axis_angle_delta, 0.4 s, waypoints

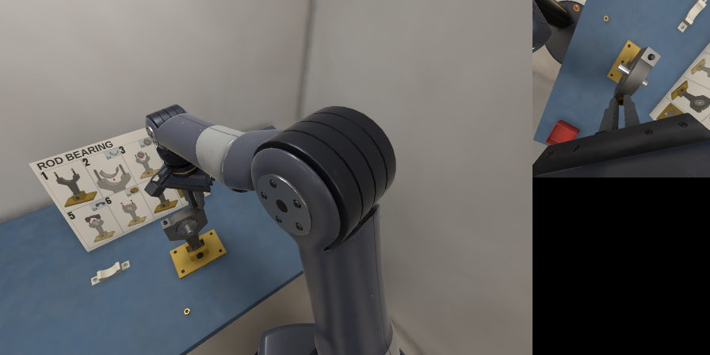R 387 349 223, -1 -1 -100, 10 99 -1, 12. Base. Head 2 45. Camera 22 158 693, 70 3 -71, 4 -100 0

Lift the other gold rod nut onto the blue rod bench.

position: 0.2 -0.2 1.6; rotation: 0.09 0.15 0.98 0.7; gripper: 0.9
base: 0.0 0.0 0.0
